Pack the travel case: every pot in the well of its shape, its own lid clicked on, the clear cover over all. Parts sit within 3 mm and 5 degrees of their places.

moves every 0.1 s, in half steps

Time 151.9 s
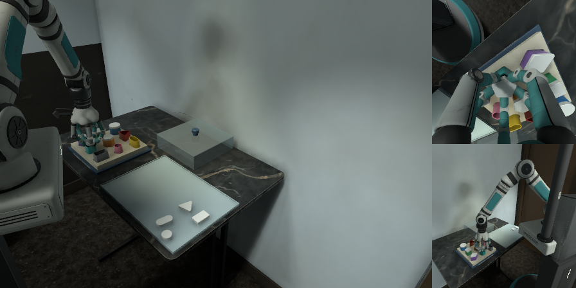C531 R380657508498600500569501572035t500476646i524492646m515521646r485522646l476492646e385514444

R500506497
R500506497
R500508497
R501508499
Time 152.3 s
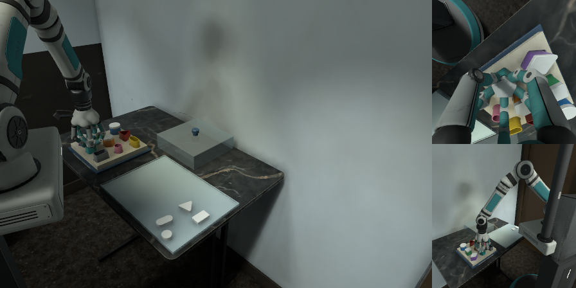C531 R380659508498600501569501572035t500476646i524492646m515521646r485522646l475493646e385515445

R500508500
R499508499
R500508497
R500512497
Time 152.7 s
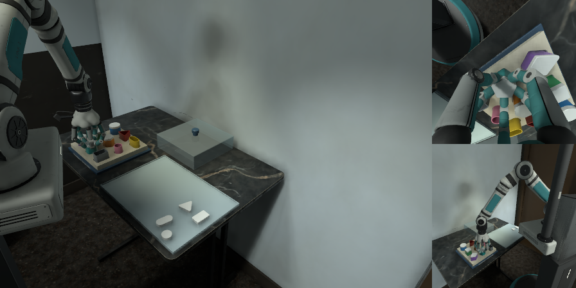C531 R380660509498600501569501572035t500476646i524492646m515521646r485522645l475493646e385516446

R500514497
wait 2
R500506497t500507497i494502498m495493497r504495498l507502498
R500500497t500501500i499500500m500499500r500499500l501500500
R500500497t500499500i501500500m500501500r499500500l499500500
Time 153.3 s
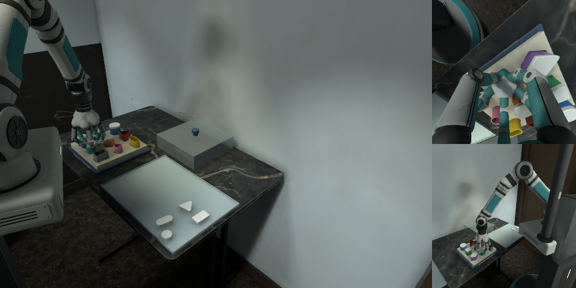C531 R380660509498600501569501572037t500475647i524492646m516522646r484522646l475492646e385516446

Rr500500499
Rt500499499i501500499m500500499r500500499l499500499
R501496496m501500500r500501500
R501478496t500495500i505498500m503504500r497504500l496498500
R503458497499498499500t500493500i505498501m504505500r496505501l495498501
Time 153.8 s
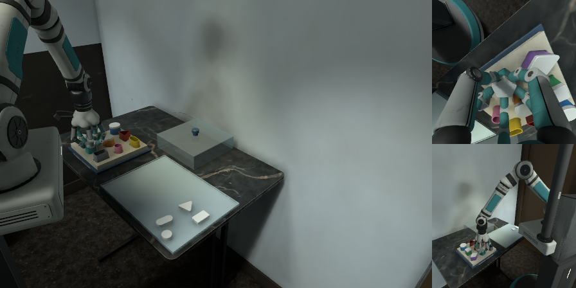C531 R380658508498600501569501572042t500472646i527491646m517524646r483524645l473492646e385515445

R514452489500494497500t500495500m502503500r497504501l496498501
R529460476500492497500t500498500
R555474458499488499500t500496500i504499500m502503500r497503500l496499500
R572488447500482500500t500496500i505499500l496499500
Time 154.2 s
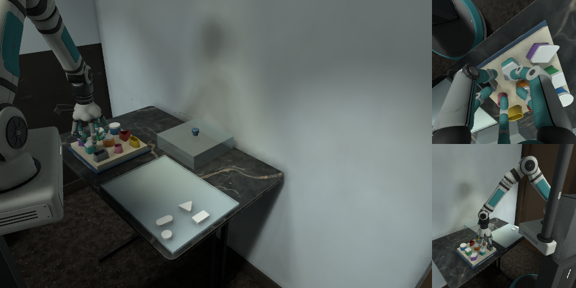C531 R387650504500600500565500576052t500467646i531490647m520527646r480528646l468490647e388509438

R584498440500480500500i504499500r498502500
R586502438500480500500l498499500
R584504437499480499500
R584506437500480497500
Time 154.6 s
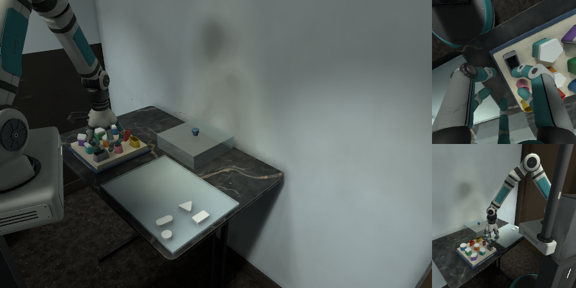C531 R405650491499600500552500585057t500463646i535489647m521529646r478530646l465489647e396505432

R587506437500480497500
R587506437500482500500
R586506435500482500500
R586504435499480499500
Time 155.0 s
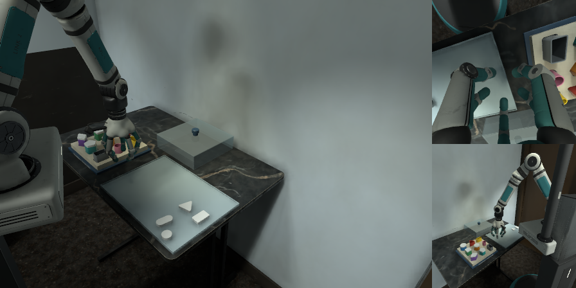C531 R423652478499600501540500592057t500463646i535489647m521529646r478530646l465489647e405503426

R584504437499480499500
R584506437500480497500
R586506435500480497500
R587506437499480499500
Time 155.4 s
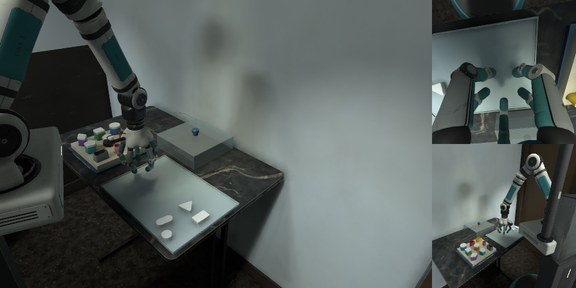C531 R442653464500600501525500597057t500463646i535489647m521529646r478530646l465489647e414502421

R587506437499480499500
R586506438499480499500
R584504437500480497500
R584504437500482497500
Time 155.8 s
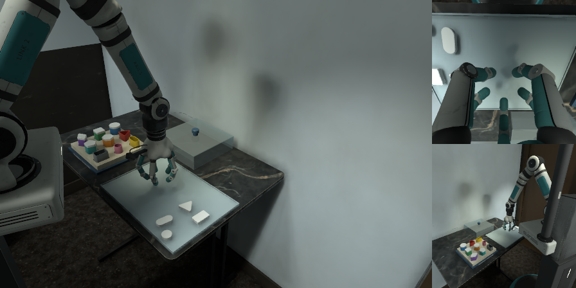C531 R460655451500600500511500599057t500463646i535489647m521529646r478530646l465489647e424504416

R584506437499482499500
R580510441499482499500
R570514448499484499500
R558520458499486499500
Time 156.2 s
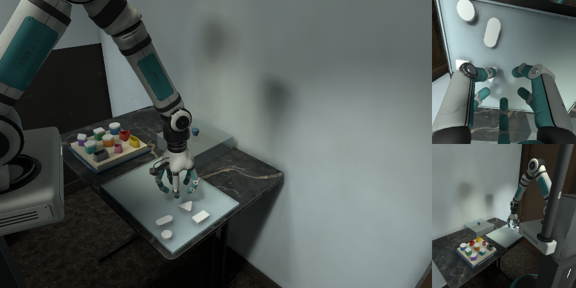C531 R477657439500600500498500600057t500463646i535489647m521529646r478530646l465489647e433507411

R539528471499488499500
R522532483500492500500
R510524490
R501516496
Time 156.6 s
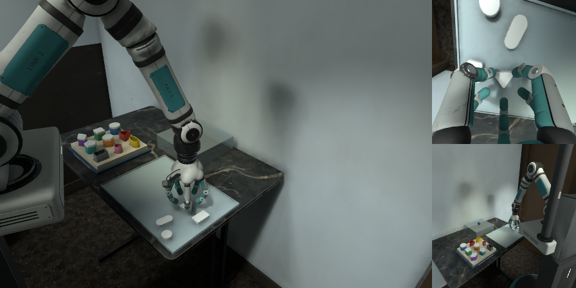C531 R483663435499600500492500600057t500463646i535489647m521529646r478530646l465489647e440512410

R499508499500500497500
hold
hold
hold
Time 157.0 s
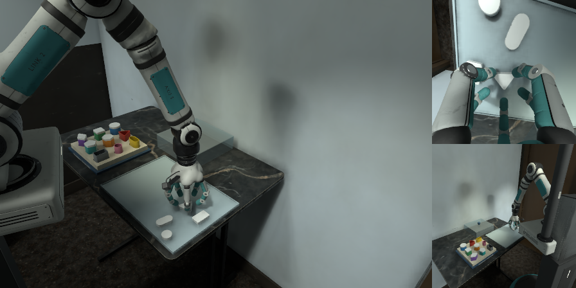C531 R483665435500600500492500600057t500463646i535489647m521529646r478530646l465489647e441512411

R499508499
R500516500
R500524500500498500500
R501524499t500501500i498500500m499499500r501499500l502501500
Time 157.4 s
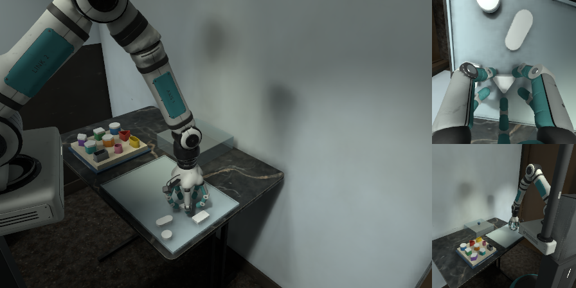C531 R483669435500600500491500600057t500463646i535489647m521529646r478530646l465489647e442515412

R500520497t500504500i495501500m498497500r503497500l505502500
R499512496
R497506497t500504500i495502500m498497500r502497500l505501500
Rt500504500i495502500m498497500r502497500l505501500
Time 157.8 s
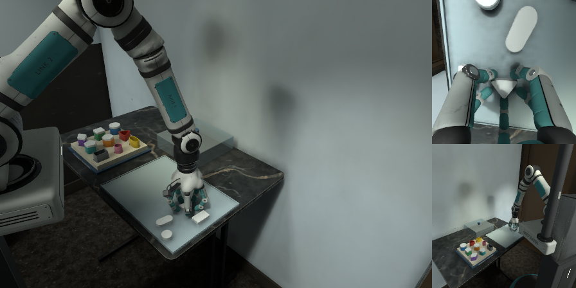C531 R483671435500600500491500600049t500468646i530490647m519526646r481527646l470490647e444517413

Rt500504500i495502500m498497500r502497500l505501500
Rt500504500i495502500m498497500r502497500l505502500
Rt500499500i499500500m498497500r499500500l505502500
Rm498497500l505502500
